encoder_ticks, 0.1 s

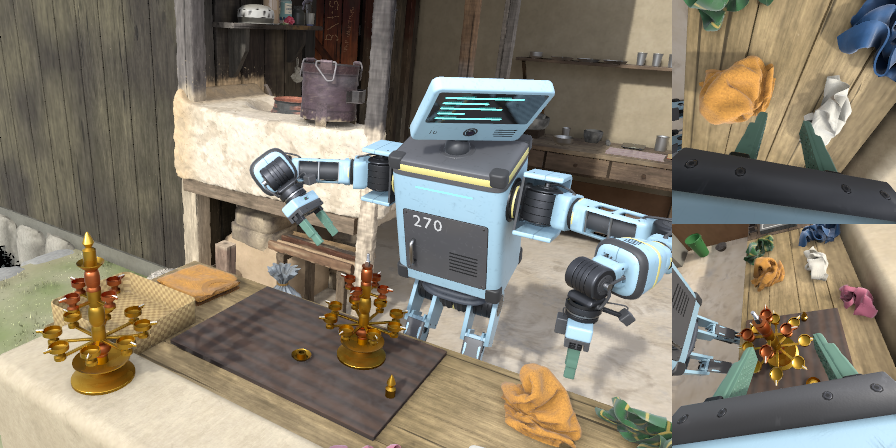R joints 104 64 -74 108 129 -72 127, 433 -198 377, -7 73 -68, 100 10 0, 72. L joints 115 75 -100 105 91 -87 -52, 435 437 237, -1 0 -100, 99 14 -1, 43. Torso joints 468. Base. Camera 1558 531 900, -80 -50 -34, -54 84 5
3235,2776,1204,3282,3516,1229,3490,72,3355,2900,913,3246,3081,1063,1459,43,468,0,0,2048

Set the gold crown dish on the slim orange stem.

3229,2762,1202,3167,3529,1168,3406,72,3355,2899,912,3246,3081,1064,1459,43,468,0,0,2048
